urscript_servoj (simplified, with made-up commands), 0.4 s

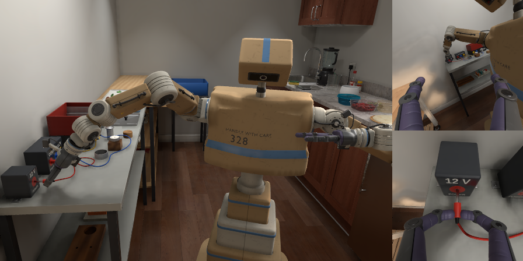R joints 124 4 126 82 18 19 -34, 476 -655 36, 20 -57 -80, -94 -34 0, 8, tips 0 -13 130, 0 12 131. L joints 15 65 19 144 -37 37 172, 258 151 215, 7 -99 -7, -96 -5 -27, 126, tips 0 75 146, 0 -74 147. Torso joints 379. Base. Camera 1151 4 525, -92 -22 -34, -24 97 3
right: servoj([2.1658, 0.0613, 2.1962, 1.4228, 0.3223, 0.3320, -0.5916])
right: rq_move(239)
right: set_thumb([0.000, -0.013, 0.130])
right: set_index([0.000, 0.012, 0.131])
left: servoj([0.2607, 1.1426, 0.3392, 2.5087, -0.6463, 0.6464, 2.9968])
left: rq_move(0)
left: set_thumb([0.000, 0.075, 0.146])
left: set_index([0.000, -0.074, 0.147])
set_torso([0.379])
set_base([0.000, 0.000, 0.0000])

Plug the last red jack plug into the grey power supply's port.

right: servoj([2.1544, 0.0877, 2.1922, 1.3811, 0.3268, 0.3463, -0.5928])
right: rq_move(255)
right: set_thumb([0.000, 0.010, 0.111])
right: set_index([0.000, -0.023, 0.097])
set_base([0.000, 0.000, 0.0001])
